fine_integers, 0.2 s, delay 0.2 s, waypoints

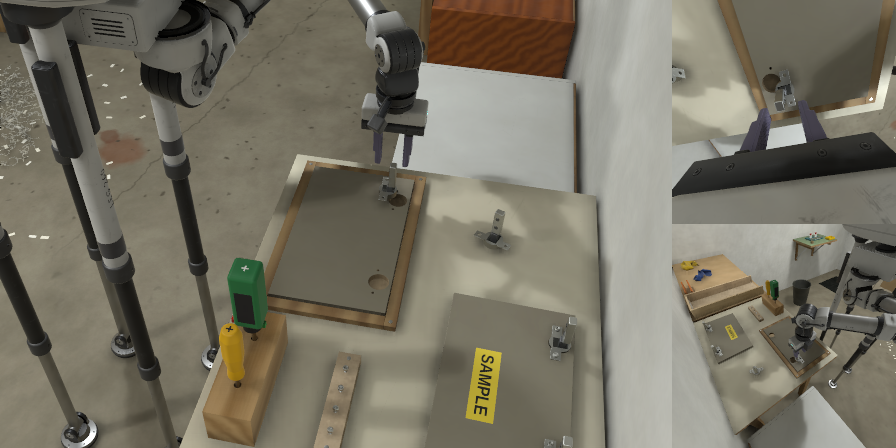R 618 37 103, 0 0 -100, -100 -2 0, 40. Base. Camera 757 -1049 999, -16 70 -70, 98 22 0
61793,3687,10288,-22393,22015,-63,4001,0,0,0

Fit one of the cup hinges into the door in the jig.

62192,3082,7126,-22466,21993,65,4001,-56,-21,-2
